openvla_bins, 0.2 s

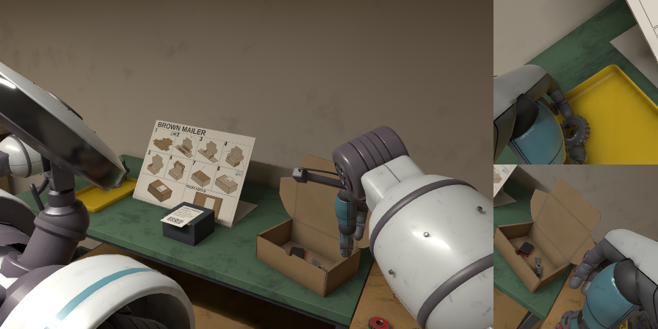R 194 140 760, 1 89 46, 34 -44 83, 36, tips 21 30 153, 30 86 155, 6 86 155. L -515 84 1553, -2 94 34, -45 30 -84, 26, tips 23 -26 135, 25 -90 136, 9 -54 83. Base. Camera 1470, 3 -94 -34

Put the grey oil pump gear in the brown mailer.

128 128 128 128 128 128 77 128 128 128 128 128 128 128 128 128 128 121 126 128 128 128 24 128 128 128 127 128 128 128 128 127 128 128 128
